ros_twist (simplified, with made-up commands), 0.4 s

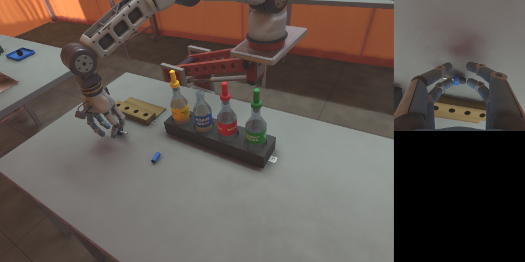R 134 -756 43, 0 0 -100, -94 -35 0, 25, tips 18 -20 147, 18 21 147, -18 23 146, -18 -21 146. Base. Camera 826 -1050 582, -53 53 -66, 77 62 -13

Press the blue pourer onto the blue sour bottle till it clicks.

twist: {linear: {x: 0.016, y: 0.016, z: 0.007}, angular: {x: 0.00, y: 0.00, z: 0.68}}
gripper: {position: 0.021}
thumb: {thumb_x: 0.000, thumb_y: 0.003, thumb_z: 0.000}
index: {index_x: 0.000, index_y: -0.003, index_z: 0.000}
middle: {middle_x: 0.000, middle_y: -0.004, middle_z: 0.000}
ring: {ring_x: 0.000, ring_y: 0.001, ring_z: 0.000}
cmd_vel: {linear: {x: 0.000, y: 0.000}, angular: {z: 0.000}}
